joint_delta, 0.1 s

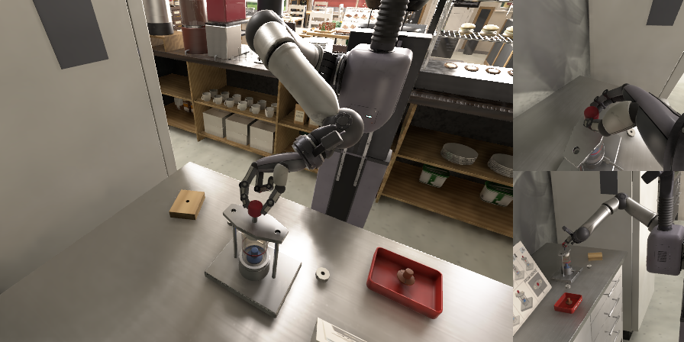R joints 120 18 55 97 64 89 -1, 602 -85 197, 73 3 -68, 6 -100 2, 18, tips 13 23 105, 20 54 105, 6 54 105, -9 36 46. Torso joints 782. Base. Camera 888 68 510, -71 -38 -59, -48 87 2

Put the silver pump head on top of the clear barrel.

R495499497501496499507485t504529488i498486495m498486493r500500500 B500500500
